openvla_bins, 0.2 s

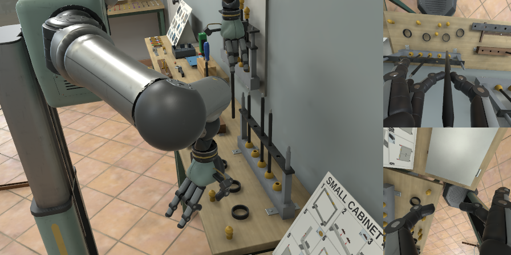R 43 195 934, 8 87 48, -83 32 -45, 44, tips 0 -32 129, 23 96 135, 0 30 131, -23 102 129. L 141 -229 1275, 8 87 48, -19 -46 87, 5, tips 0 13 144, 23 -79 145, 0 -10 146, -23 -78 145. Base. Camera 1618, -8 -87 -48

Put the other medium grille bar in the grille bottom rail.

128 128 128 128 128 128 89 128 128 128 128 128 128 128 128 128 128 128 128 146 137 109 128 127 127 0 128 128 128 128 128 128 128 128 128 128 128 128 128 128 128
